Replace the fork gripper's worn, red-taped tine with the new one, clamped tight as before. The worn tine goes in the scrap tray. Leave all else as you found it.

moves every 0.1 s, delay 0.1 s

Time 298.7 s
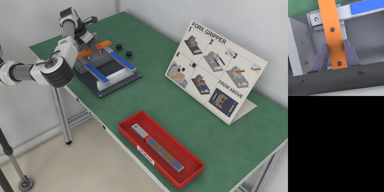C543 R440715565534590528563500422031e425667459

R500506500
R500506500
R499505500
R499505500
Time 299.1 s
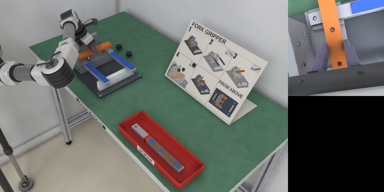C543 R440717565534590528563500423031e426668459

R499505500
R500506500
R500506500
hold
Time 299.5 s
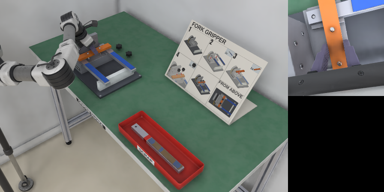C543 R440720565534590528563500423031e426669459

hold
R500501500500500500519
hold
hold
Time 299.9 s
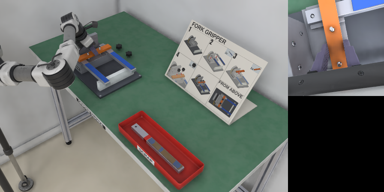C543 R440720565534590528563500423037e426669459

hold
hold
hold
R500493500
R501485500499499500500
